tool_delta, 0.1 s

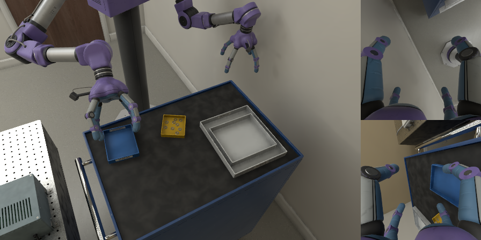R -199 690 535, 26 59 -76, 54 57 62, 152, tips 0 -86 179, 86 0 179, 0 86 179, -86 0 179. L 331 865 1160, 0 100 0, -68 0 -73, 195, tips 0 110 179, 110 0 179, 0 -110 179, -110 0 179. Camera 1756, 1 76 65, 100 -2 0

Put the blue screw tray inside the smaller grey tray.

R512512512500500500501t500500500i500500500m500500500r500500500 L500500500
